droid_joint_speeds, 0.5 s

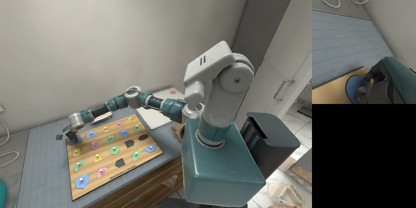R joints 82 35 -99 62 54 -54 64, 739 -247 30, 1 -4 -100, 94 -35 2, 8, tips 15 31 124, 15 63 126, 7 44 64, -10 41 58, -22 41 52. Torso joints 651. Base. Camera 190 276 735, 6 -80 -60, -100 -9 2

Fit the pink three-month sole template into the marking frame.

[0.03, 0.02, 0.02, 0.03, 0.02, -0.04, -0.02, 0.84, 0.000, -0.012, 0.000, 0.001, 0.010, 0.000, 0.000, -0.001, 0.008, 0.000, -0.002, 0.010, -0.002, -0.001, 0.011, 0.000, 0.000, 0.000, 0.000]
